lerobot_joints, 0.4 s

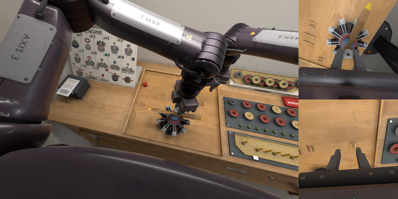R joints 105 23 -127 76 -63 21 -37, 577 -178 121, 0 0 -100, 1 -100 0, 37. L joints 111 3 -108 101 -71 18 -62, 391 -47 182, -1 3 -100, -94 -35 0, 24. Torso joints 772. Base. Head 13 58. Camera 124 14 648, 52 12 -85, 23 -97 0
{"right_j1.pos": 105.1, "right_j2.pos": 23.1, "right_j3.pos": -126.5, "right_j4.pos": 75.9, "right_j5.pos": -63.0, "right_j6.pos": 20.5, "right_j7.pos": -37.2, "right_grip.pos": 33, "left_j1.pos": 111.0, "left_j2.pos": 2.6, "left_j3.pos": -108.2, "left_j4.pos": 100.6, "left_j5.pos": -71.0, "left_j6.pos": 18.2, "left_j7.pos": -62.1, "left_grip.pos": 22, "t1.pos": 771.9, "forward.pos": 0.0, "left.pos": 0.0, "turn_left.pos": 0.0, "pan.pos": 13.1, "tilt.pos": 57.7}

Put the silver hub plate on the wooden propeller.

{"right_j1.pos": 105.1, "right_j2.pos": 23.1, "right_j3.pos": -126.5, "right_j4.pos": 75.9, "right_j5.pos": -63.0, "right_j6.pos": 20.5, "right_j7.pos": -37.2, "right_grip.pos": 33, "left_j1.pos": 111.0, "left_j2.pos": 2.8, "left_j3.pos": -108.3, "left_j4.pos": 100.8, "left_j5.pos": -71.0, "left_j6.pos": 18.0, "left_j7.pos": -62.2, "left_grip.pos": 9, "t1.pos": 771.9, "forward.pos": 0.0, "left.pos": 0.1, "turn_left.pos": 0.0, "pan.pos": 13.0, "tilt.pos": 57.7}
